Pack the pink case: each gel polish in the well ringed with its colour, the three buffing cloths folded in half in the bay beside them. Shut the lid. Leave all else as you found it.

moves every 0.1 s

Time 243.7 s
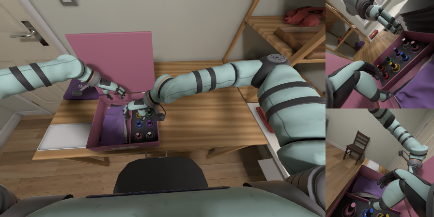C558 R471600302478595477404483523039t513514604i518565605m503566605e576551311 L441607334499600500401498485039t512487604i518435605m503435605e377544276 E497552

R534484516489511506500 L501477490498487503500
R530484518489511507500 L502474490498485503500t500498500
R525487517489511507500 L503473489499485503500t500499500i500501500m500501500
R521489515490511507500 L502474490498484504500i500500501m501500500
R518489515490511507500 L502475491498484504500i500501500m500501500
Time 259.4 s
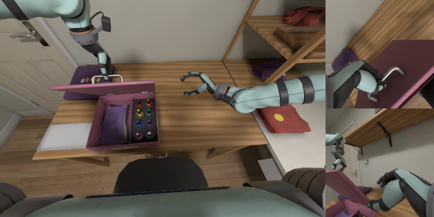C558 R522580326411545503484462591045t513511604i518568605m503569605e616526281 L450567324505577436507436423000t513465603i518457606m503458604e394509284 E497552

R518502500495499496500t500489500i500510500m500510500
R509500500t500484500i500515500m500515500
Rt500484499i500516499m500517500
Rt500489499
Ri500505499 Lt502481491i498519491m501502499
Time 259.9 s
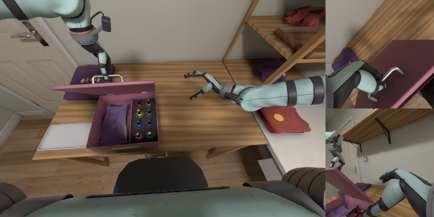C558 R525580326412547501483466592081t512491603i518588604m503589606e618525276 L450567324505577436507436423000t513465603i518457606m503458604e394509284 E497552

hold
hold
hold
R499498498
hold
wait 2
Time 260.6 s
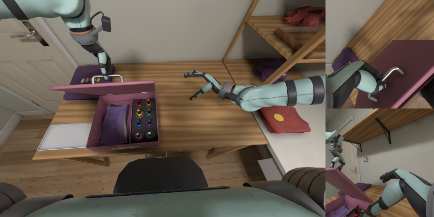C558 R525580326412547501483466592081t512490603i518589604m503590605e618525276 L450567324505577436507436423000t513465603i518456606m504458604e394509284 E497552

L501500494
L501502490
L502505486
L502508482501500500500
L502510479
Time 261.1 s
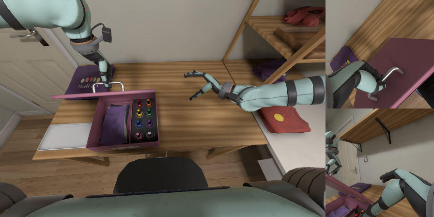C558 R525580326412547501483466592081t512490603i518589604m503590605e618525276 L450571318505577437507437423000t513465603i518457606m504458604e391509282 E497552

L502512478501500500500
L503514478
L503515479501501500500
L502515480
L502516481501500500500
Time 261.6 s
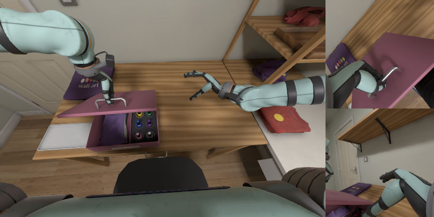C558 R525580326412547501483466592081t512490603i518589604m503590605e618525276 L451580307505579438507438422000t513465603i518457606m504458604e388511279 E497552

L502517481
L502518482501500500500t503480490m500504498
L502518483
L502519484501501499500
L502520485
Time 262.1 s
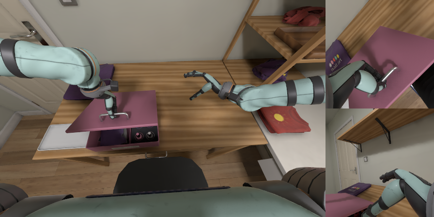C558 R525580326412547501483466592081t512490603i518589604m503590605e618525276 L452591298505580440506440420000t513465603i518458605m504460603e385516280 E497552

L501521486501500500500
L501521487e502507506
L501521488501500500500e504508507
L501521490501500500500e501512507
L501521491e501515508
